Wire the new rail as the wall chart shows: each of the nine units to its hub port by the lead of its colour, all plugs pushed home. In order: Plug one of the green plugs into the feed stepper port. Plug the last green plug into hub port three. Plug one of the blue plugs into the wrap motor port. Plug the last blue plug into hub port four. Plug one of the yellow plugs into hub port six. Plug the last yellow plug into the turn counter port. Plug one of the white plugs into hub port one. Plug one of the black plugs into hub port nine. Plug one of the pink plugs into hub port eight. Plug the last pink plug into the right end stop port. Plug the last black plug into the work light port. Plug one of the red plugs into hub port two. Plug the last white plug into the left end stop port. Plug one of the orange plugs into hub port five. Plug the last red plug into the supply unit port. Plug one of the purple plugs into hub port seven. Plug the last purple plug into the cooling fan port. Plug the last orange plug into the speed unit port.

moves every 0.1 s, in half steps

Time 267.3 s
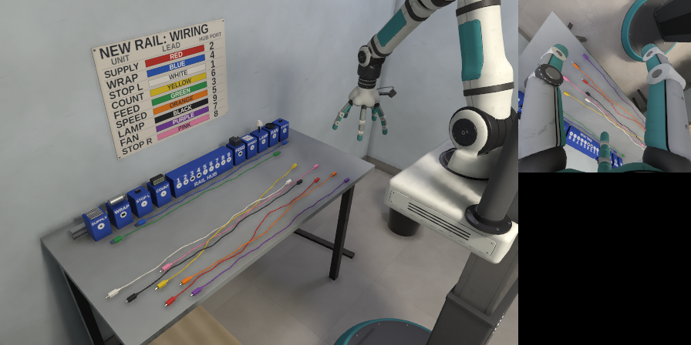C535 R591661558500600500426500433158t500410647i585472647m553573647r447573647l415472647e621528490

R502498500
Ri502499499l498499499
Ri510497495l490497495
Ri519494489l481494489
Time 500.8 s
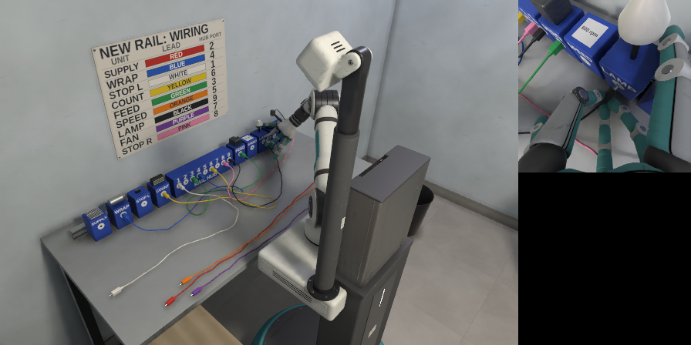C535 R513727634431572492562565545010t500487647i605466636m507511647r492511646l396466636e556637548

R499492504497500495500
R501490504497498495500
R500490502495498495500m499497499r501500500l499500500
R501490504495500495500
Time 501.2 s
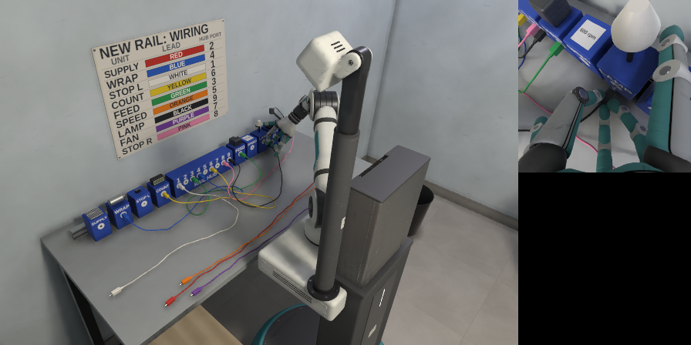C535 R514726635434574489564564543011t500487647i605466636m507511647r492511646l395466636e555639549

R501490504497500497500i500500499
R500492502500500498500
Rm500496498r502499499
Rl499500499
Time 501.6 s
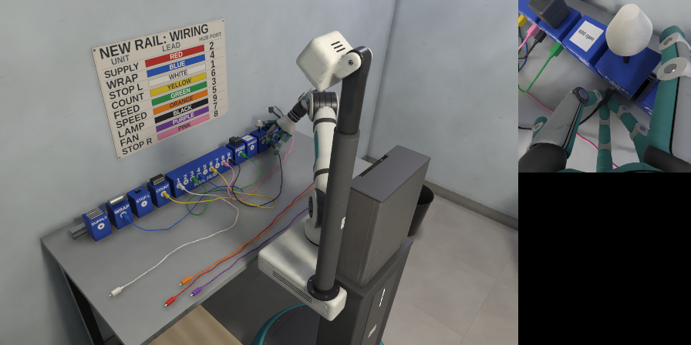C535 R514725636435575487565563542011t500487647i605466635m507511647r491512646l395466636e555639549

R500496498500500500500
hold
hold
Rt500505497m498495497r504497498
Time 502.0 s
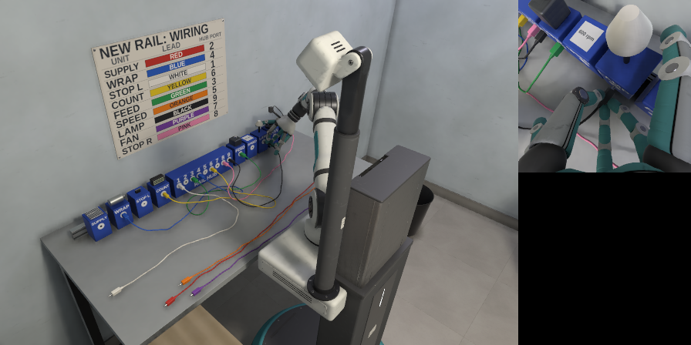C535 R514724636435575487565563542011t500487647i605466635m507511647r492512646l394466635e555639549

R500498498502498501500t499512493i499500501m494490494r508492495l502500501
R498500499503494503500t499520486i498500502m490483488r512486489l505501504
R496500501t499524483i496501503m487480485r514483486l506502504
R495498503t499523483i494502504r514483486l506502504
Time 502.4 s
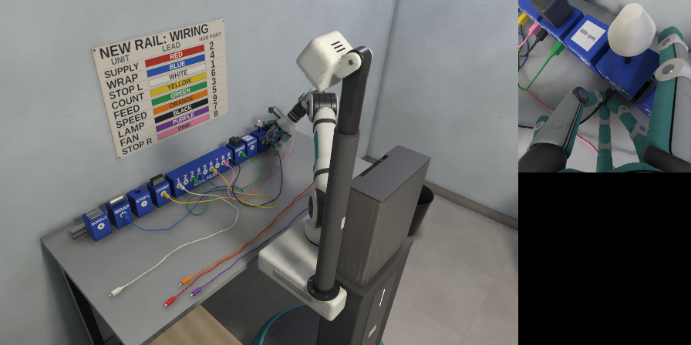C535 R514725636435574486563564544008t500489646i603467637m506510646r492511645l399467638e555641550

R491496506t499523484i494502504l506502504
R489496507t499523484i493502504l507502504
R489496507t499522484i494502504m489480485l507502504
R488498509t499522484i494502503l506502503
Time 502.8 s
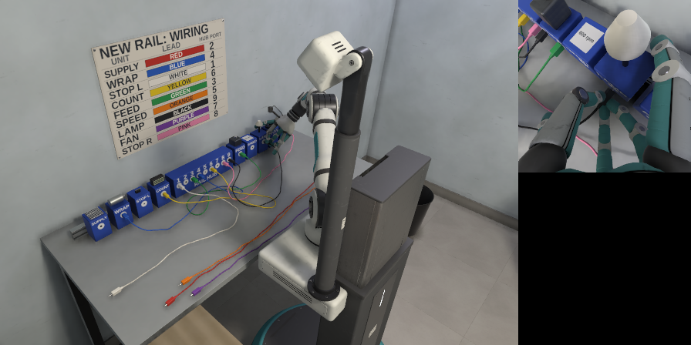C535 R513725637435574486563564544008t500489646i595469642m505510646r492511646l406469643e555642551

R486498510t499522484i495502503r515483485l505502502
R486498510t499522484i495502503
R490498509
R489498507t500523484m489480485r513483487l501500501
